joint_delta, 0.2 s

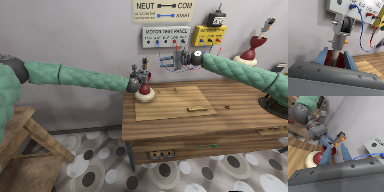R joints 73 62 -74 107 142 -33 66, 805 -194 349, 29 93 -23, 64 -1 77, 31. L joints 93 29 -111 112 -12 -59 -70, 848 -83 267, 90 -42 -9, -42 -91 0, 50. Torso joints 700. Base. Head -6 41. Camera 148 -13 665, 74 -7 -67, -10 -99 0

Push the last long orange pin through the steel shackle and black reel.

R500500501500501499499500 L501519499542497477492500 B500500500 E500500
